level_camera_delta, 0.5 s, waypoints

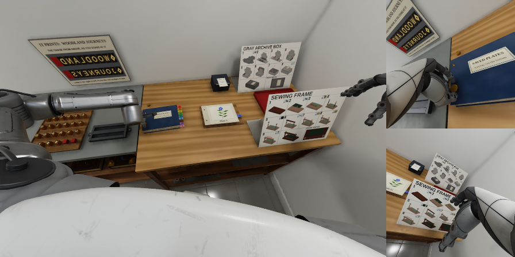R 528 311 283, 0 100 0, 16 0 99, 104, tips 9 -10 133, 25 112 135, 7 113 135, -11 113 131. L -293 629 436, -1 100 0, 50 0 -87, 15, tips 16 -33 134, 27 -75 136, 6 -53 127, -11 -46 62. Base. Head 9 57. Camera 1564, 0 84 54, 100 0 0

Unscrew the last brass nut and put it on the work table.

R499500500500500500500 L498504499500590500523t499506500i499499499m502466510r500502509 B500500500
